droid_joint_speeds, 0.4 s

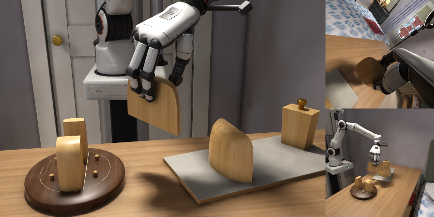R joints -30 24 92 -70 86 71, 635 156 219, -6 -16 -98, 63 -77 9, 45, tips 21 32 177, 34 98 178, 9 99 178, -15 61 79, -31 60 72. Torso joints 514. Camera 1398 149 449, -94 2 -34, 2 100 -1

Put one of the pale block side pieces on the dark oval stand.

[0.31, 0.20, -0.07, 0.02, 0.20, 0.27, 0.78, 0.000, 0.009, -0.003, -0.002, -0.003, -0.001, 0.002, 0.000, 0.000, 0.000, 0.000, 0.000, 0.000, 0.000, 0.000, 0.000]
